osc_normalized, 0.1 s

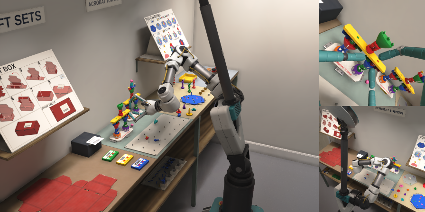R 652 46 148, 93 -6 -37, 8 -93 35, 31, tips 0 -22 167, 19 11 167, -19 11 167. Camera -229 1682 1002, 35 -84 -40, -92 -39 0

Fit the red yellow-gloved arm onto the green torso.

[-0.041, -0.002, -0.041, 0.046, 0.097, -0.035, 0.69, 0.000, -0.014, 0.010, 0.021, 0.017, 0.010, -0.020, 0.016, 0.011]
